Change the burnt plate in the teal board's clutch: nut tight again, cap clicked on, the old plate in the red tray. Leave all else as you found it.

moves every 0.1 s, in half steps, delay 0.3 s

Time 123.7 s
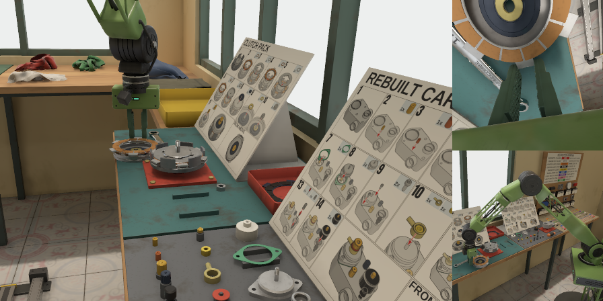C519 R443581501501600501401501489019e419438420

R500492500
R500484498
R504468496
R510458491498498500500
R517456481498496502500
R527460471500494500500
R538468458500494500500
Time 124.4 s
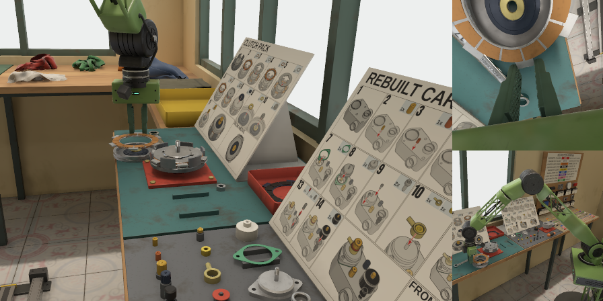C519 R444577500501600501401501489019e419436418

R547474448498492500500
R559476437498490500500
R563476433498488500500
R557478435500488500500
R549488445500490500500
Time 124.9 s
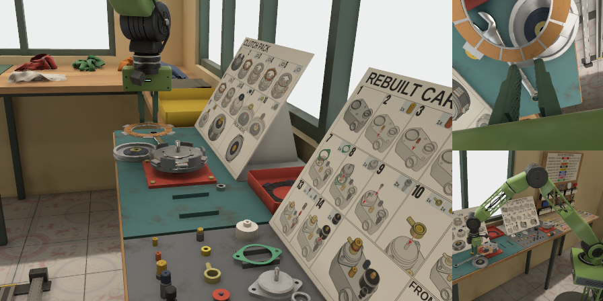C519 R454568490500600500402500482019e423429409

R538500460498494500500
R529512471498496500500
R517528481
R511534487500498498500
R506532494
